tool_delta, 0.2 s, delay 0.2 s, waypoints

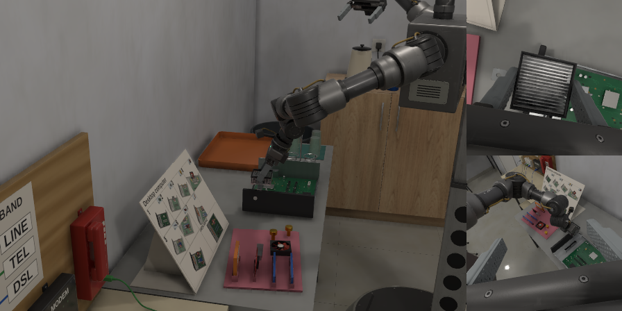R 426 226 1957, -59 50 -64, -73 1 68, 110. L 108 745 1793, -46 88 7, 16 0 99, 70. Base. Camera 893, 0 35 94, 100 -1 0

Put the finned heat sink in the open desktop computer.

R499500499500500500500 L496558500499501502490 B501500500
